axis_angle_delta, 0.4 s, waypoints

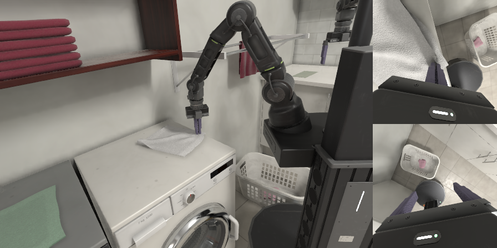R 434 -197 1144, 0 0 -100, 0 -100 0, 110. L 187 546 880, 6 3 -100, 26 -97 -1, 4. Camera -745 458 1377, 89 14 -43, 11 -99 -10

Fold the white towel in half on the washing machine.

right position: -0.1 0.0 0.0
left position: 0.0 0.1 -0.4; rotation: 0.28 -0.20 -0.94 0.1; gripper: 0.5
